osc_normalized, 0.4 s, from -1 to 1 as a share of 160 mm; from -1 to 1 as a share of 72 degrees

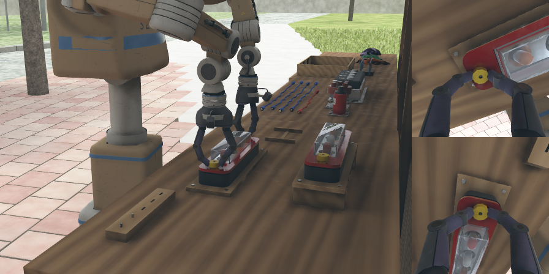R 326 -222 73, 0 2 -100, -100 -4 0, 19, tips 0 -18 145, 0 18 145. L 370 59 71, -1 -7 -100, -50 -87 6, 19, tips 0 18 145, 0 -17 145. Base. Camera 546 -1359 476, -20 94 -28, 98 21 0

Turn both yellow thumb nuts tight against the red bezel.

[-0.003, -0.023, 0.111, 0.000, 0.000, 0.000, 0.65, 0.000, -0.258, 0.167, 0.000, 0.340, 0.287, -0.001, 0.023, 0.108, 0.000, 0.000, 0.000, 0.65, 0.000, 0.263, 0.172, 0.000, -0.348, 0.278, 0.000, 0.000, 0.000]
